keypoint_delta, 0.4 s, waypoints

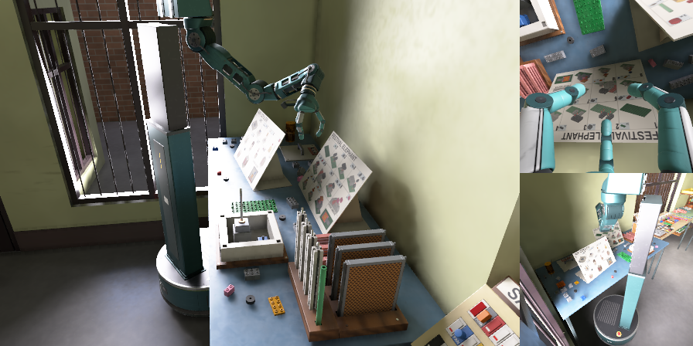R 190 504 1379, 4 99 -13, 56 8 83, 74, tips 0 -45 153, 39 23 153, -39 22 153. Base. Camera 1565, 0 44 90, 100 1 0

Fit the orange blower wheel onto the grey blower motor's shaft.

R541504610549501488463502528t500500500i500500500m500500500 B500500500
